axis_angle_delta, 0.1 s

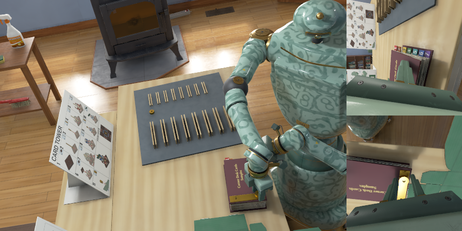R 578 66 80, 1 0 -100, 43 90 0, 33. L 460 -50 73, 44 -67 -60, -33 50 -80, 0. Base. Camera 1254 543 1257, -46 -58 -67, -68 72 -16

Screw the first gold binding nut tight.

right position: 0.0 0.0 -0.1; rotation: -0.02 0.01 1.00 28.7; gripper: 3.5
left position: 0.0 0.0 -0.3; rotation: 0.75 0.66 -0.02 0.5; gripper: 0.0
base: 0.0 0.0 0.0
